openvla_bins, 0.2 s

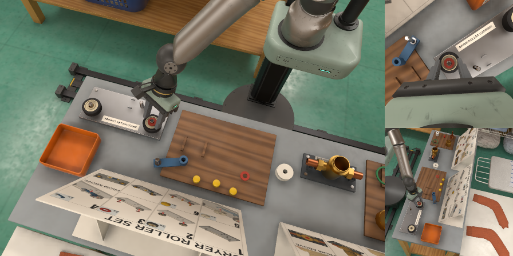R -119 -25 884, -30 65 70, -71 -64 29, 41. Camera 843, 3 -43 -90

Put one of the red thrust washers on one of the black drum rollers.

128 128 128 128 128 128 86
